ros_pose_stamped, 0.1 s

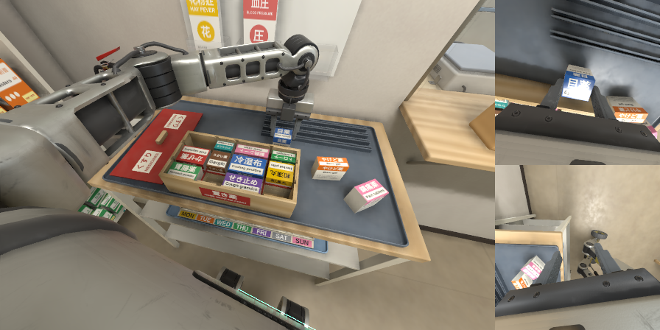R 288 -350 196, 0 -1 -100, -90 -43 0, 62. L 522 92 91, 0 0 -100, 17 -99 0, 51. Base. Head 23 52. Camera 109 30 451, 57 24 -79, 40 -92 0
right_pose: {position: {x: 0.2881, y: -0.3500, z: 0.1962}, orientation: {x: 0.845, y: -0.535, z: 0.002, w: 0.002}}
right_gripper: {position: 0.0619}
left_pose: {position: {x: 0.5221, y: 0.0918, z: 0.0912}, orientation: {x: 0.996, y: 0.087, z: -0.001, w: 0.000}}
left_gripper: {position: 0.0514}
base: {forward: 0.0000, left: 0.0000, turn_left: 0.000}
head: {pan: 0.406, tilt: 0.904}

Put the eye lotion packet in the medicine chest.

right_pose: {position: {x: 0.2878, y: -0.3503, z: 0.1962}, orientation: {x: 0.845, y: -0.535, z: 0.002, w: 0.002}}
left_pose: {position: {x: 0.5152, y: 0.0953, z: 0.1402}, orientation: {x: 0.996, y: 0.087, z: -0.002, w: 0.000}}
left_gripper: {position: 0.0491}
